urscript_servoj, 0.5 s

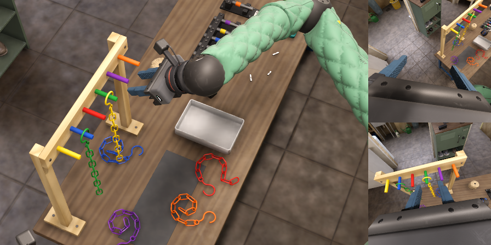R joints 94 51 -66 120 -125 95 67, 779 -227 503, 79 -9 -61, -11 -99 0, 41. L joints 88 49 -43 102 -92 88 -13, 796 267 621, 56 -47 -68, -81 -51 -31, 110. Torso joints 631. Camera 417 520 1665, 17 -50 -85, -95 -32 0
servoj([1.6379, 0.8837, -1.1495, 2.0994, -2.1866, 1.6657, 1.1655]) # right
rq_move(159) # right
servoj([1.5339, 0.8628, -0.7475, 1.7857, -1.6006, 1.5446, -0.2350]) # left
rq_move(0) # left
set_torso([0.631])

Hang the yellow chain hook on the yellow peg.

servoj([1.5907, 0.8857, -1.1880, 2.1017, -2.2460, 1.6180, 1.1873]) # right
servoj([1.5316, 0.8639, -0.7477, 1.7872, -1.6012, 1.5428, -0.2351]) # left
set_torso([0.632])
